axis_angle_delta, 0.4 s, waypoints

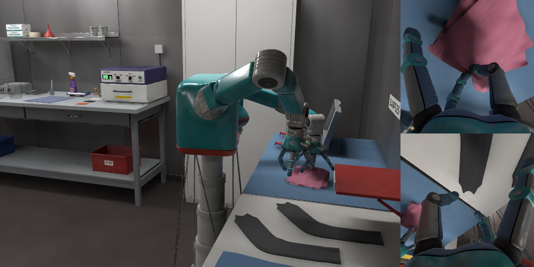R 341 -266 158, -1 0 -100, -98 21 1, 44, tips 0 -29 123, 96 0 109, 0 28 123, -96 0 109. L 451 70 50, 1 0 -100, -31 -95 0, 1, tips 0 14 121, 91 0 113, 0 0 120, -91 0 113. Base. Camera 232 -1601 628, -17 95 -25, 98 17 -1

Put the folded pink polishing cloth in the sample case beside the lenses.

right position: 0.0 0.0 0.0; thumb: 0.0 0.0 0.0; index: 0.0 0.0 0.0; middle: 0.0 0.0 0.0; ring: 0.1 0.0 0.0
left position: 0.0 0.1 1.0; rotation: 0.48 0.66 0.58 0.1; gripper: 0.0; thumb: 0.0 -1.0 -0.5; index: -0.9 0.0 0.6; middle: 0.0 1.4 -1.0; ring: 0.9 0.0 0.6
base: 0.0 0.0 0.0
